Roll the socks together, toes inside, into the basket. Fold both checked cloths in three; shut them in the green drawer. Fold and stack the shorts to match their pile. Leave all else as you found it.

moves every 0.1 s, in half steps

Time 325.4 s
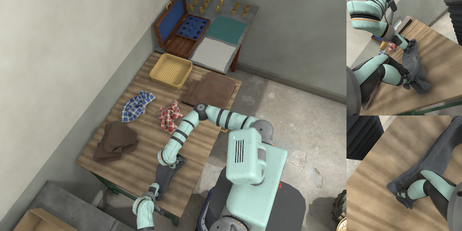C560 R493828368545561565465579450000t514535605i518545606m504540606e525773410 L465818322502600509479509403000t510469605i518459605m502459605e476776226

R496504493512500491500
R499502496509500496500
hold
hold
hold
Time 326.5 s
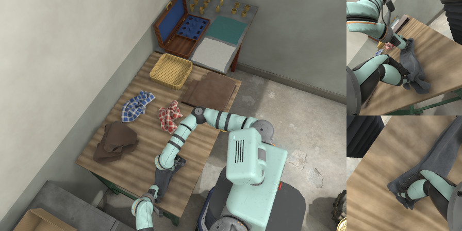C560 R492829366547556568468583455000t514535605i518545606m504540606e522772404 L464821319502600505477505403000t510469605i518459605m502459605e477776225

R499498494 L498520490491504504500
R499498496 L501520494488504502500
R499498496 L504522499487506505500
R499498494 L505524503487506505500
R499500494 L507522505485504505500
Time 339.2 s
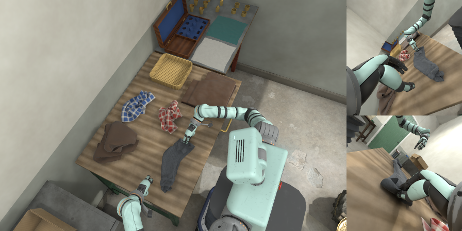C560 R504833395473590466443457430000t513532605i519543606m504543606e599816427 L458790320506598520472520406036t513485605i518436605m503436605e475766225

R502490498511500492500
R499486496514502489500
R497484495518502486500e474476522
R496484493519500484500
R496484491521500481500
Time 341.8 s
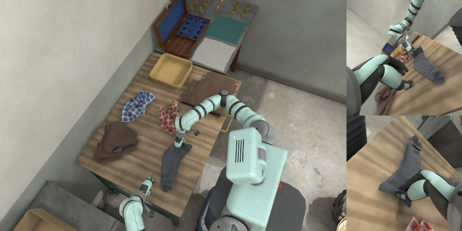C560 R498825388524593529439538430000t512532605i518542606m504543606e558786437 L461795322508597524471525408024t513479605i518442605m503442605e476770225

L529546520513506495500t500495500i500505500m500505500
L529552520515506495500t500496500i500505500m500505500
L527552521515504495500t500495500i500505500m500505500
L527552521515504495500t500495500i500505500m500505500e512554508
L525554519515504495500t500495500i500505500m500505500e514558509
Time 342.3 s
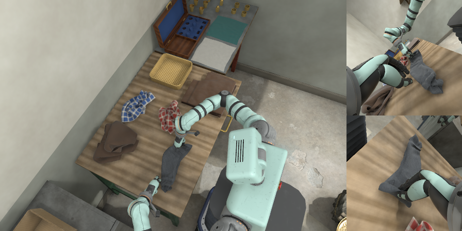C560 R498825389524593529439538430000t512532605i518542606m504543606e558786437 L468810329514592537468539414010t513472605i518449605m503450605e478784226

L523556520515504495500t500495500i500505500m500505500e517562513
L523556520510504498500t500495500i500505500m500505500
L520554518504502499500t500495500i500506500m500505500
L520552516502500500500t500496499i500503499m500502499
L517548515t501485494i499510495m500505497
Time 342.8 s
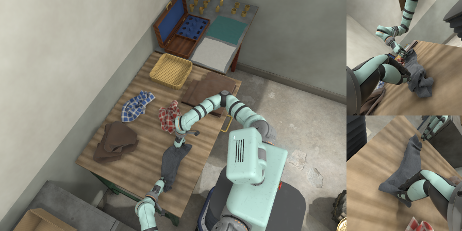C560 R498825389524593529439538430000t512532605i518542606m504543606e558786437 L474826334518588544467547418000t513465605i518456606m503457605e483798230

L513538512t503474487i498518491m501509495
L508526509t505468481i498522487m501511494
L505512503t505471483i498521488m501510495
L504502501
Li498519489
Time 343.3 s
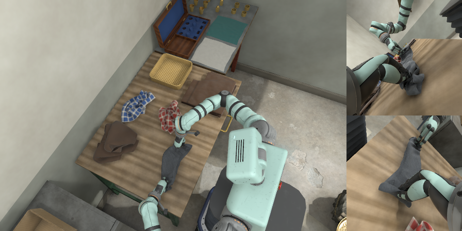C560 R498825389524593529439538430000t512532605i518542606m504543606e558786437 L475833336518588544467547418000t511458602i517461604m502460604e484803231

Li498518490
hold
Lt506476485
hold
L500496498
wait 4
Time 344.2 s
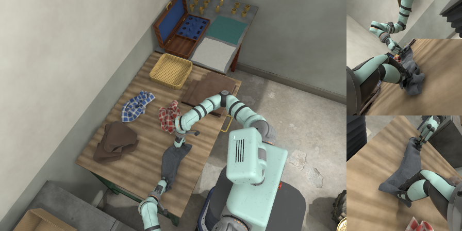C560 R498825389524593529439538430000t512532605i518542606m504543606e558786437 L475832336518588544467547418000t511457602i518461604m502460604e484802231

L502500500
L502502500
hold
L502500500
L502500500
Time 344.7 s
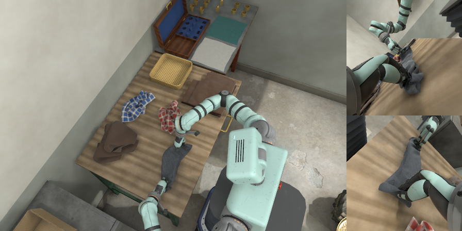C560 R498825389524593529439538430000t512532605i518542606m504543606e558786437 L475833336518588544467547418000t511457602i518461604m502460604e484803232

hold
hold
R502498498503500495500 L502498500
R499498494509500492500 L502500500
R494498489514500489500 L502500500
R493498487517500484500e452486477 L502500500
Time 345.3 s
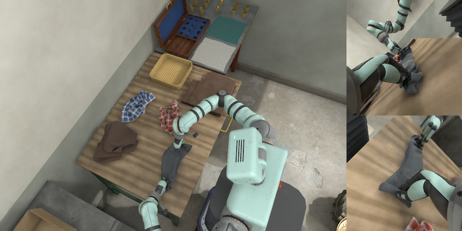C560 R498825388530589534442545433000t512532605i518542606m504543606e553783435 L475834336518588544467547418000t511457602i518461604m502460604e485803232

R493500485519500484500
R490500484521500481500 L502500500
R488500484523500481500
R490502482523500481500 L502500500
R490504482523500481500 L502500500
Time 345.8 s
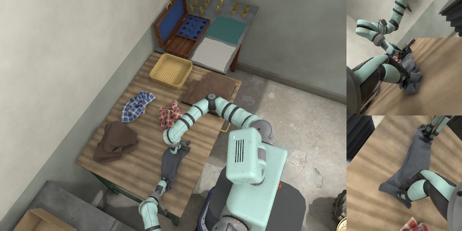C560 R495825384545574551452568444000t512532605i518542605m504543606e538777426 L475834336518588544467547418000t511457602i518461604m502460604e485804232

R488508482521500483500
R488512482519498484500 L502500500
R488512484519498486500
R491510486516500488500 L502500500
R496506489511500492500
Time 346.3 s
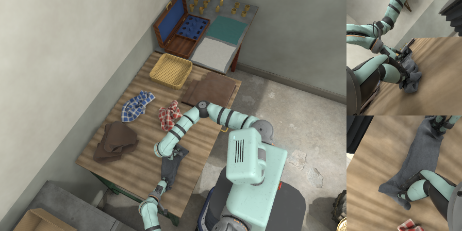C560 R492828379555555563464584458000t512532605i518542605m504543606e527773412 L475834336518588544467547418000t511457602i518461604m502460604e485804232

R499502496
L502502502
hold
L502500500
L502500500
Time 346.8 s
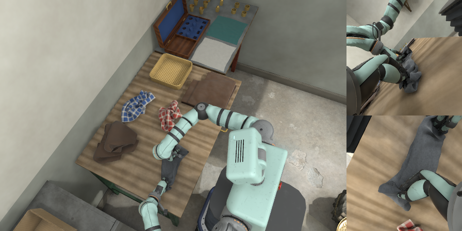C560 R492829379555553564465585460000t512532605i518542605m504543606e526773411 L475834336518588544467547418000t511457602i518461604m502460604e485804232

R500498498
R499498494
R496498491
R494500489498498500500
R493500487
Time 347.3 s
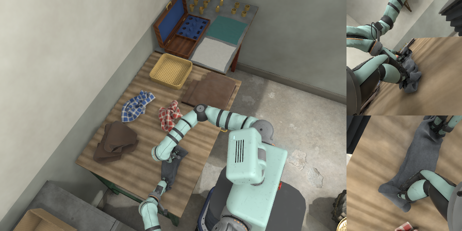C560 R490830377555553564466585459000t512532605i518542605m504543606e525773409 L475834336518588544467547418000t511457602i518461604m502460604e485804232

R493498487
R494498489498498502500
R496498493
R499498496
hold
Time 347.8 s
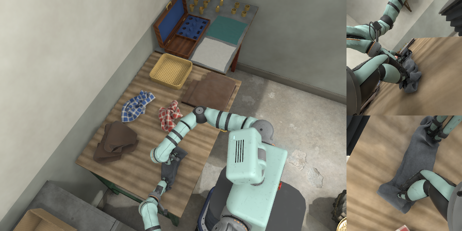C560 R488830374554554564465584458000t512532605i518542605m504543606e523774406 L475834336518588544467547418000t511457602i518461604m502460604e485804232

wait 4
R503496504
hold
hold
R502498500
Rt505530484i497480489m500490494
Rt503515493i499494497m500499497
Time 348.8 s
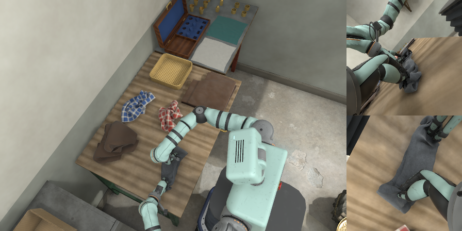C560 R488830374554554564465584458000t512532605i518542606m504543606e524774406 L475834336518588544467547418000t511457602i518461604m502460604e485804232

Rt501497499i499509500m499510500
Rt501489500i499514501m499512500
Rt501487500i499516499m499513500
Rt500490501i500509499m500507500
Rt500497500i500503499
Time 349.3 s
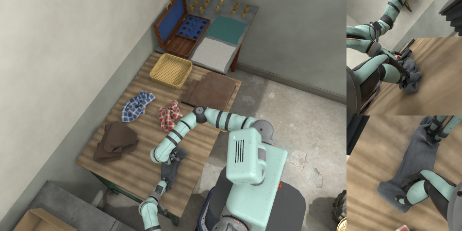C560 R488830374554554564465584458024t513521604i518558605m503557605e524774406 L475834336518588544467547418000t511457602i518461604m502460604e485804232

Ri500499500
Rt500501500m500500501
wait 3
R499490496497500505500t500498500i500502500m500503499
R494480489491500508500t500492500i500508500m500509499
R491474486486498511500t500487500i500513500m500514499e508506511
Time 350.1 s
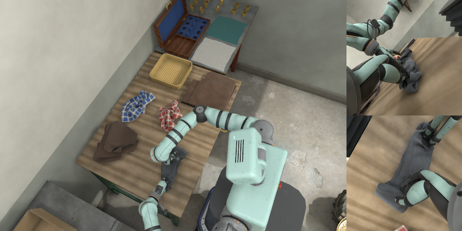C560 R487827373551559562462580454032t513518604i518561605m503562605e524773407 L475834336518588544467547418000t511457602i518461604m502460604e485804232

R493470487481498514500t500485500i500515500m500515500
R497466495479498517500
R502464502479498519500 L502502502
R508466509477498519500m500501500
R511466514477498517500
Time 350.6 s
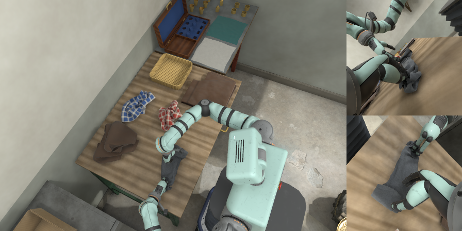C560 R486819372538579549451562438057t513505604i518574605m503574605e530774416 L475835336518588544467547418000t511457602i518461604m502460604e485804232

R512468518477498517500
R512470518477498517500
R514476519477498517500
R515482521477498517500e548534535
R515488523477498517500e551542530
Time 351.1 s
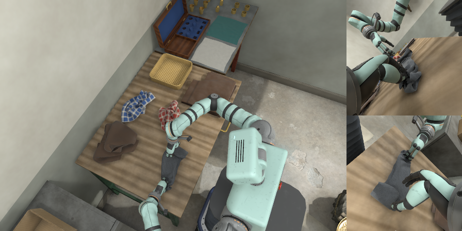C560 R489813377522593530444537426057t513504604i518574605m503574605e542780428 L475835336518588544467547418000t511457602i518461604m502460604e485804232

R517494523477496515500
R519498525477496515500
R520500526477498515500
R521504530477498517500
R521506532477496517500
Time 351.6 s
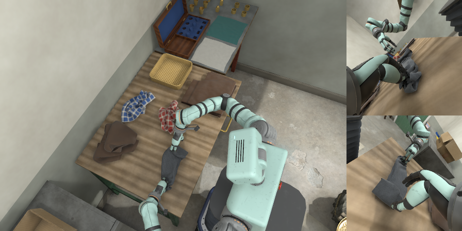C560 R493814383506600508443510419057t513504604i518574605m503574605e559791435 L475835336518588544467547418000t511457602i518461604m502460604e485804232

R525510533477496515500
R526512535477496515500
R524514538479496517500
R523516534481498514500e559544490
R520516526484498510500
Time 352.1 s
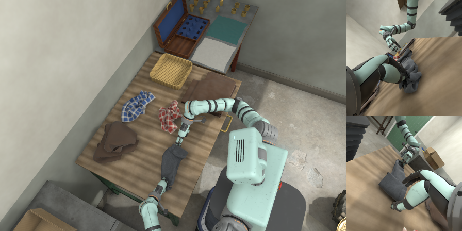C560 R499818393491599487446484418057t513504604i518574605m503574605e578803436 L475835336517588544467547418000t511457602i518461604m502460604e485804232

R514512518487498507500
R508506511
hold
hold
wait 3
R500498498
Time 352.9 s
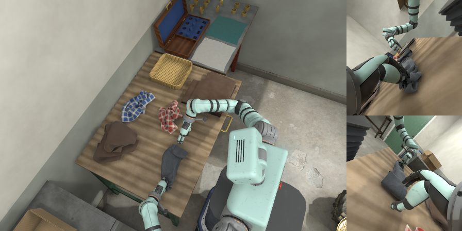C560 R500820394489598483447480418057t513504604i518574605m503574605e583806435 L475835336518588544467547418000t511457602i518461604m502460604e485804232

R499498496
hold
hold
hold
R502502500496500503500
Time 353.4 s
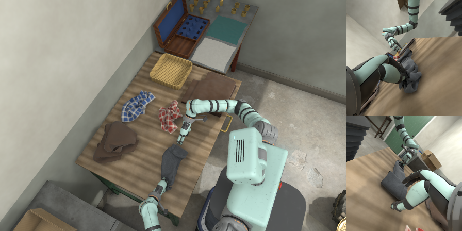C560 R500820394489598482447479418057t513504604i518574605m503574605e582806435 L475835336518588544467547418000t511457602i518461604m502460604e485804232

R500506498491500506500
R497510496488500509500
R494514493486500511500
R492518491482500512500
R491520488480500512500
